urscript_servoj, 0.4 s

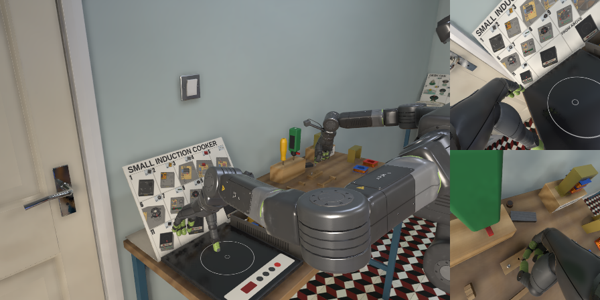R joints 80 44 -88 63 70 -67 83, 615 -357 63, -5 38 -92, 55 -76 -34, 0, tips 18 35 106, 19 54 108, 7 44 66, -10 42 59, -21 40 54. L joints 54 88 -60 104 72 -47 23, 454 470 134, 0 0 -100, -100 -1 0, 96, tips 15 12 123, 21 -106 124, 4 -106 125, -13 -107 122, -28 -104 102. Torso joints 285. Base. Camera -135 940 627, 69 -65 -32, -69 -72 -2
servoj([1.4004, 0.7754, -1.5346, 1.1020, 1.2200, -1.1761, 1.4422]) # right
rq_move(255) # right
set_thumb([0.018, 0.035, 0.106]) # right
set_index([0.019, 0.054, 0.108]) # right
set_middle([0.007, 0.044, 0.066]) # right
set_ring([-0.010, 0.042, 0.059]) # right
set_little([-0.021, 0.040, 0.054]) # right
servoj([0.9379, 1.5275, -1.0404, 1.8187, 1.2629, -0.8191, 0.4061]) # left
rq_move(0) # left
set_thumb([0.015, 0.012, 0.123]) # left
set_index([0.021, -0.106, 0.124]) # left
set_middle([0.004, -0.106, 0.125]) # left
set_ring([-0.013, -0.107, 0.122]) # left
set_little([-0.028, -0.104, 0.102]) # left
set_torso([0.285])
set_base([0.000, 0.000, 0.0000])

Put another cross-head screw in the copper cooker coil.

servoj([1.4249, 0.8446, -1.5513, 1.4485, 1.1460, -1.2862, 1.7046]) # right
rq_move(254) # right
set_thumb([0.018, 0.039, 0.104]) # right
set_index([0.020, 0.051, 0.107]) # right
set_middle([0.007, 0.044, 0.067]) # right
set_ring([-0.011, 0.042, 0.060]) # right
